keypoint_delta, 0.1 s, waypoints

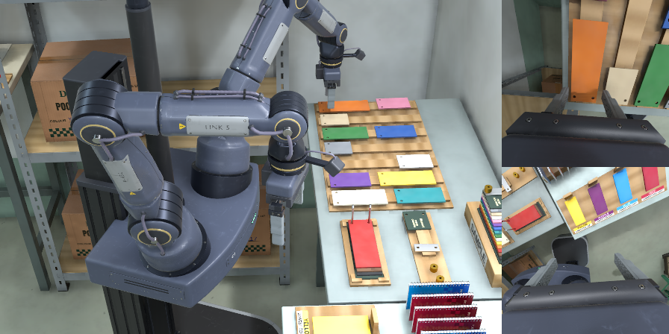R 37 856 967, 0 100 0, -34 0 -94, 110. L 201 1135 1830, 0 100 0, 0 0 -100, 64. Base. Camera 1170, -2 61 80, 100 4 0

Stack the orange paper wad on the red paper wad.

R500500500500500499500500499 L501506501499500501500500501 B500500500
